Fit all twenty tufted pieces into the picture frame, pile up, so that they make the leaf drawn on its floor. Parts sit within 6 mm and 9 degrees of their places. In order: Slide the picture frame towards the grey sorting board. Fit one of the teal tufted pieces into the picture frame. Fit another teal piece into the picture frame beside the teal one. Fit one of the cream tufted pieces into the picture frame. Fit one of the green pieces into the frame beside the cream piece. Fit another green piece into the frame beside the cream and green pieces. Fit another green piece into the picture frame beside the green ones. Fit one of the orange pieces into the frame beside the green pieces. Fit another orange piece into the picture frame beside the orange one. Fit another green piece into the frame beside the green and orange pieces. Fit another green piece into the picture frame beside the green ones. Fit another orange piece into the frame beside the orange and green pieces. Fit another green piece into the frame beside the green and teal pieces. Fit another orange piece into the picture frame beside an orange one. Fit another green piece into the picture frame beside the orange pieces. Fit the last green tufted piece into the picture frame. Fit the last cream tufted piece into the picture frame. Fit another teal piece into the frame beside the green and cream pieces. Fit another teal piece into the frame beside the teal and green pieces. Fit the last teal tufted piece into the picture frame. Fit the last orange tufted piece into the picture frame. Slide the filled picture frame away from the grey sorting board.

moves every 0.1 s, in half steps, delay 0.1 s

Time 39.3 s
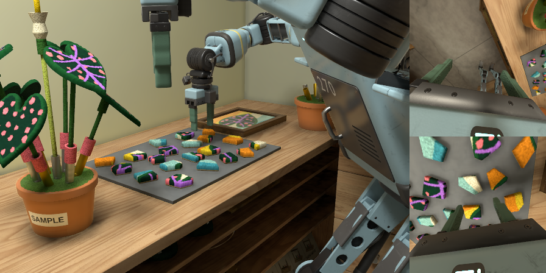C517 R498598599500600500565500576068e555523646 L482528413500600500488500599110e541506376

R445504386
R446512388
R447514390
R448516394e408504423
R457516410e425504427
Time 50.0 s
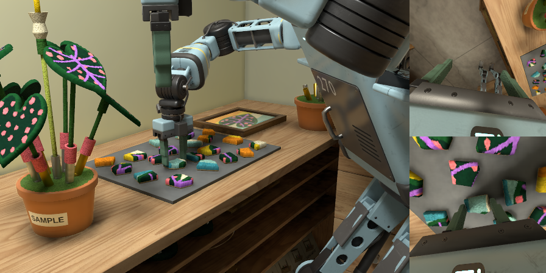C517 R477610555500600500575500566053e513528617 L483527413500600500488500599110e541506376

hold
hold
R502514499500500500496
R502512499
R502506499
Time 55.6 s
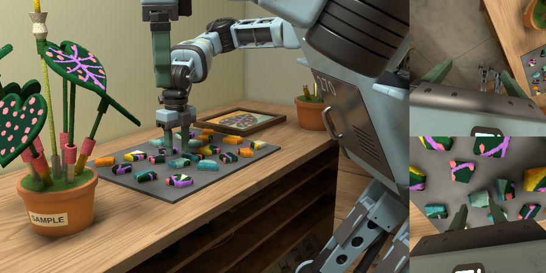C517 R479604557500600500572499569048e515526620 L483528413500600500488500599110e541506376

R500492500
hold
hold
hold
hold
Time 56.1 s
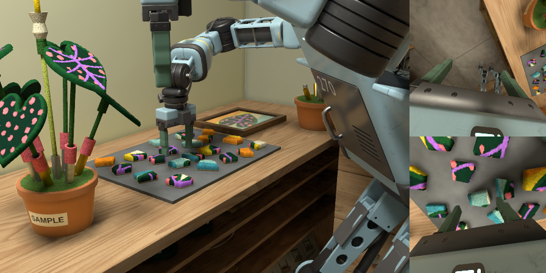C517 R479603557500600500572499569079e515526620 L483527413500600500488500599110e541506376

hold
R500500500500488500479
R502500499500474500500
R503500501500462500500
R503500501500452500500
R503500501500446500500
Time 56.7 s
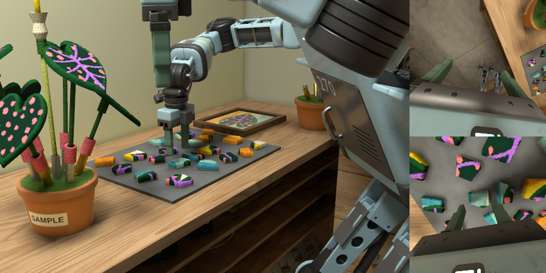C517 R479603557501600500556499583058e515526621 L483527413500600500488500599110e541506376

R504500500500446500500
R504500500501448502500e501492502
R504502500501448502500
R503500501500448500500
R504502500500448500500
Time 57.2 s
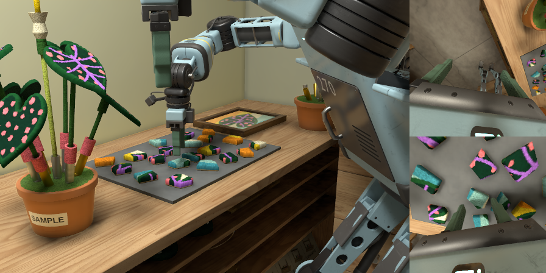C517 R480603557500600501514499599058e516525621 L483528413500600500488500599110e541506376

R503500501500446500500
R504502500500446500500
R503502501500448500500e501494502
R504502500500448500500
R503500501500448500500
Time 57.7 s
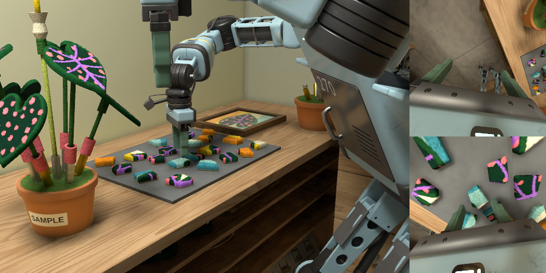C517 R481604557500600500465500594058e516525621 L483528413500600500488500599110e541506376

R503500501500452500500
R503500501500462500500
R502500499500474500500
R500502500500486500500
hold
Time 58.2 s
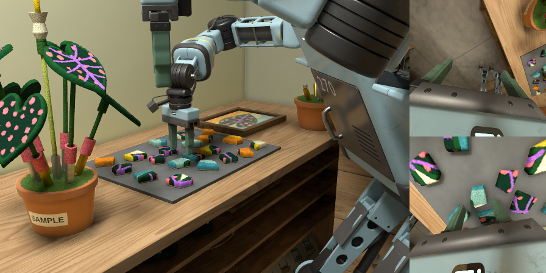C517 R482604557500600500431500573058e516524622 L483527413500600500488500599110e541506376

R500500500
hold
R500502500
R500512500
R502524499
R502532499502502499500e493506492
R500532500
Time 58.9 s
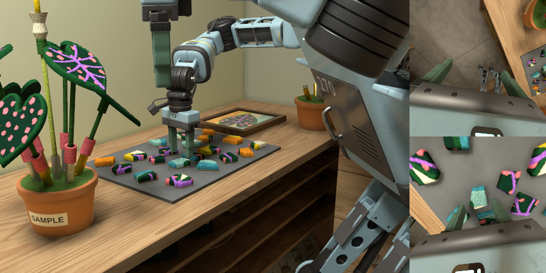C517 R482606557500600500431500572058e516526621 L483527413500600500488500599110e541506376

R498522501500500500500
R500514500
hold
hold
R500500500500500500480
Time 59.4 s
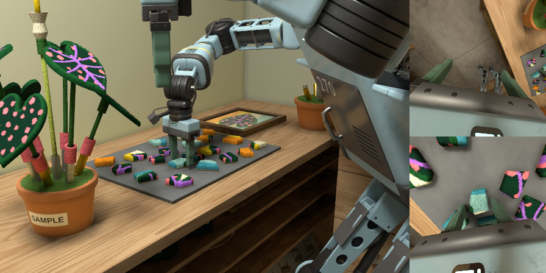C517 R482612557500600501431500572058e515527620 L483527413500600500488500599110e541506376

hold
hold
hold
hold
hold
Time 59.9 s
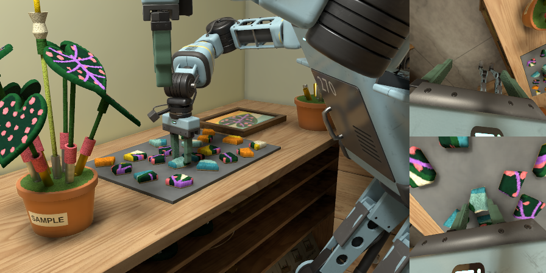C517 R482610557500600501431500572041e515526620 L483527413500600500488500599110e541506376

hold
R501516502500500500497
R501514502500500500497
R500506500
R500498500
